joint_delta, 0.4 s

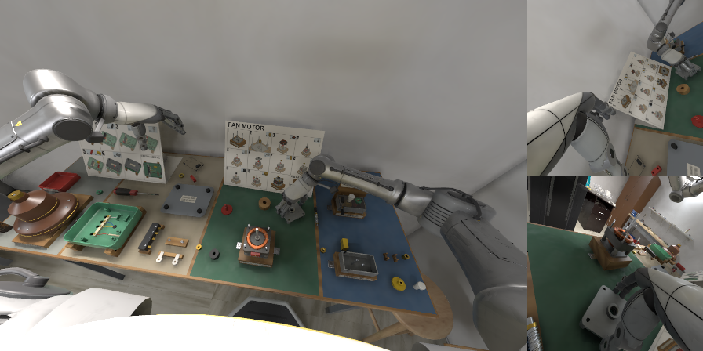R joints 52 38 -65 97 97 -67 -66, 526 -59 29, -1 1 -100, -54 84 2, 81, tips 11 4 134, 26 101 136, 7 101 135, -11 45 62. L joints 9 81 4 133 77 -61 1, 541 385 338, 26 8 -96, -71 69 -14, 104, tips 9 10 133, 25 -112 135, 7 -113 135, -11 -113 131. Torso joints 786. Base. Head 7 49. Camera 133 12 682, 65 8 -75, 13 -99 0

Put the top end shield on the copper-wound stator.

R507558529628459535617485t500524498i499489501m499487500r500502498 L499500502501500500501500t500500500m500500500 B500500500
